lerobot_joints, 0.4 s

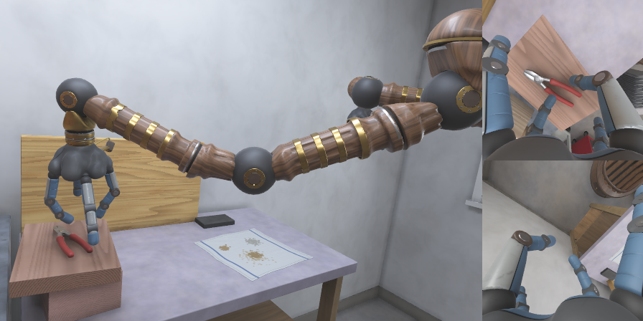R joints -39 93 81 98 -94 -98 -139, 700 -321 1263, 0 -1 -100, 19 98 -1, 45, tips 0 -32 179, 146 0 158, 0 32 179, -146 0 158. L joints 50 58 11 55 0 -113 34, 585 867 1088, 13 -10 -99, -3 -100 9, 46, tips 0 32 179, 126 0 172, 0 -33 179, -126 0 172. Torso joints 472. Camera -237 1004 1385, 80 -57 -16, -56 -82 11
{"right_j1.pos": -38.8, "right_j2.pos": 93.1, "right_j3.pos": 80.7, "right_j4.pos": 98.0, "right_j5.pos": -94.3, "right_j6.pos": -98.4, "right_j7.pos": -138.8, "right_grip.pos": 23, "right_thumb_x.pos": 0.0, "right_thumb_y.pos": -32.4, "right_thumb_z.pos": 178.6, "right_index_x.pos": 145.6, "right_index_y.pos": 0.0, "right_index_z.pos": 157.6, "right_middle_x.pos": 0.0, "right_middle_y.pos": 32.2, "right_middle_z.pos": 179.0, "right_ring_x.pos": -145.6, "right_ring_y.pos": 0.0, "right_ring_z.pos": 157.6, "left_j1.pos": 49.7, "left_j2.pos": 58.3, "left_j3.pos": 10.5, "left_j4.pos": 55.5, "left_j5.pos": 0.4, "left_j6.pos": -113.3, "left_j7.pos": 33.6, "left_grip.pos": 23, "left_thumb_x.pos": 0.0, "left_thumb_y.pos": 31.7, "left_thumb_z.pos": 179.1, "left_index_x.pos": 125.6, "left_index_y.pos": 0.0, "left_index_z.pos": 172.3, "left_middle_x.pos": 0.0, "left_middle_y.pos": -33.4, "left_middle_z.pos": 179.1, "left_ring_x.pos": -126.1, "left_ring_y.pos": 0.0, "left_ring_z.pos": 172.0, "t1.pos": 471.7}

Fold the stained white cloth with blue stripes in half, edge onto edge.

{"right_j1.pos": -41.2, "right_j2.pos": 92.5, "right_j3.pos": 80.7, "right_j4.pos": 99.4, "right_j5.pos": -93.7, "right_j6.pos": -98.5, "right_j7.pos": -135.2, "right_grip.pos": 23, "right_thumb_x.pos": 0.0, "right_thumb_y.pos": -32.9, "right_thumb_z.pos": 178.4, "right_index_x.pos": 145.7, "right_index_y.pos": 0.0, "right_index_z.pos": 157.5, "right_middle_x.pos": 0.0, "right_middle_y.pos": 32.5, "right_middle_z.pos": 179.1, "right_ring_x.pos": -145.7, "right_ring_y.pos": 0.0, "right_ring_z.pos": 157.5, "left_j1.pos": 53.5, "left_j2.pos": 55.9, "left_j3.pos": 1.0, "left_j4.pos": 60.3, "left_j5.pos": 11.1, "left_j6.pos": -116.1, "left_j7.pos": 33.9, "left_grip.pos": 23, "left_thumb_x.pos": 0.0, "left_thumb_y.pos": 32.4, "left_thumb_z.pos": 179.2, "left_index_x.pos": 144.4, "left_index_y.pos": 0.0, "left_index_z.pos": 158.3, "left_middle_x.pos": 0.0, "left_middle_y.pos": -33.2, "left_middle_z.pos": 179.4, "left_ring_x.pos": -144.9, "left_ring_y.pos": 0.0, "left_ring_z.pos": 159.0, "t1.pos": 467.9}
